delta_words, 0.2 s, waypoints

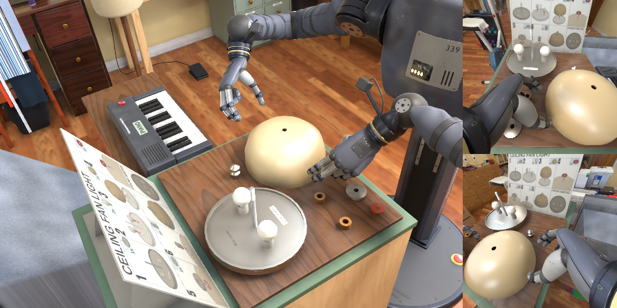R -16 659 892, 42 79 -45, -78 6 -62, 70, tips 15 4 124, 23 89 125, 6 89 125, -10 40 66, -21 39 60. L 155 695 707, -42 79 45, 68 -7 73, 69, tips 15 -5 124, 24 -89 125, 6 -89 125, -10 -40 66, -21 -39 60. Camera 778, -6 67 74, 100 9 0

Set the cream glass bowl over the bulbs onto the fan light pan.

R right 1 down 17 away 1 open 1t500500500i500500500m500500500r500500500l500500500 L open 1t500500500i500500500m500500500l500500500
